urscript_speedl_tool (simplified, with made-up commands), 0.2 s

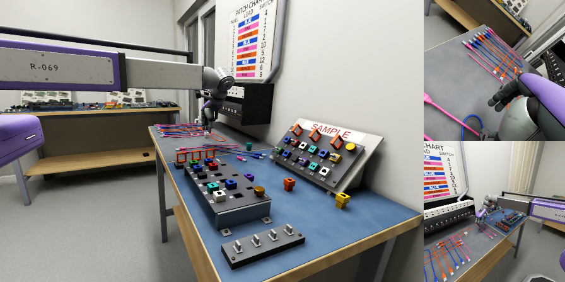R -16 197 833, -1 100 -1, -35 0 94, 36, tips 15 22 122, 23 73 123, 7 73 123, -9 31 78, -18 33 70. Base. Camera 285, 0 29 96, 100 -2 0

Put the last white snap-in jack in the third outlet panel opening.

speedl(in_tool([-0.083, 0.256, 0.007, 0.01, -0.02, 0.03]), a=5)
rq_move(157)
set_thumb([0.000, 0.000, 0.000])
set_index([0.000, 0.000, 0.000])
set_middle([0.000, 0.000, 0.000])
set_ring([0.000, 0.000, 0.000])
set_little([0.000, 0.000, 0.000])
set_base([0.000, 0.000, 0.00])
